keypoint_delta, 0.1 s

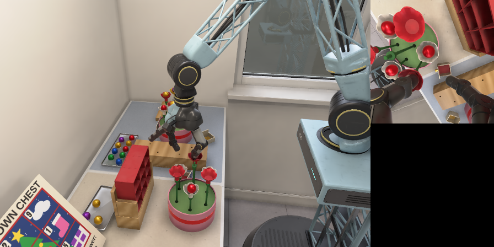R 3 569 715, 2 100 -2, -80 3 60, 51, tips 0 -38 175, 30 125 157, 0 36 178, -30 125 157. Base. Camera 786, 0 54 84, 100 0 0

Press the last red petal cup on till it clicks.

R502483498489502511502498502t500503502i500499500m500495500r500500500 B500500500
